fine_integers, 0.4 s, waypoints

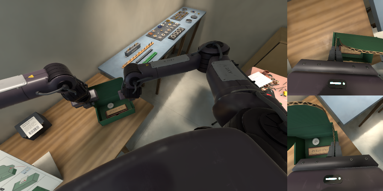R 509 -98 161, 57 -1 -82, -2 -100 -1, 2. L 516 108 177, 33 1 -94, 4 -100 0, 2. Base. Camera 122 -29 694, 52 -23 -82, -41 -91 0
50911,-9823,16083,-29960,409,-9361,172,51602,10766,17736,-30916,-651,-5320,172,0,0,0

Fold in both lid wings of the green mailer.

48339,-9394,12399,-27719,1230,-14281,0,48462,10429,14561,-29685,-1380,-10666,0,1,9,-3
